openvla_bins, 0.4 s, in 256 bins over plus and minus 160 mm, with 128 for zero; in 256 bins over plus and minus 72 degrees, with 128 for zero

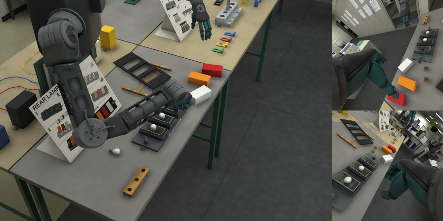R 58 6 1624, 0 74 67, 39 -62 68, 44, tips 15 17 124, 24 75 125, 6 77 125, -10 40 66. L 160 -388 1896, 0 74 67, -41 -61 68, 96, tips 15 12 123, 21 -106 124, 4 -106 125, -13 -107 122. Base. Camera 1280, 0 -74 -67

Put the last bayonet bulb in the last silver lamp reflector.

128 128 128 128 128 128 118 128 128 128 128 128 128 128 128 128 128 128 128 128 128 128 128 128 128 255 128 128 128 128 128 128 128 128 128 128 128 128 160 117 120
